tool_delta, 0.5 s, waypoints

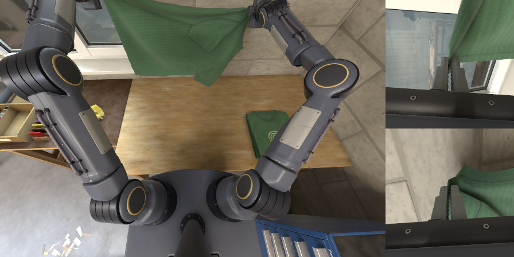R 267 298 787, -4 31 95, 1 95 -31, 4. L -368 216 739, -4 31 95, 1 95 -31, 4. Base. Head -2 61. Camera 1584, 0 88 48, 100 0 0

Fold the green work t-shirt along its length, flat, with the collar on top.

R500499521506501501501 L498493521506500500496 B500500500 E499500
